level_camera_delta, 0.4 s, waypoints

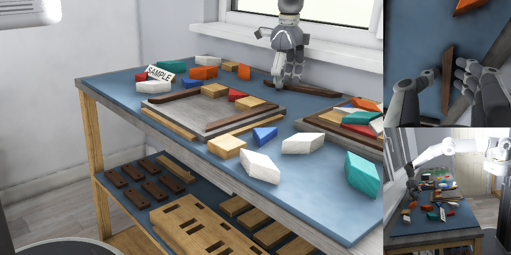R 287 339 1082, 2 100 2, 54 -3 84, 36, tips 0 -31 176, 30 28 178, 0 28 178, -30 29 178. Base. Camera 375, 0 42 91, 100 0 0

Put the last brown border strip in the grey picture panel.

R500500500500500500490t500504500i500496500m500495500r500496500 B500500500
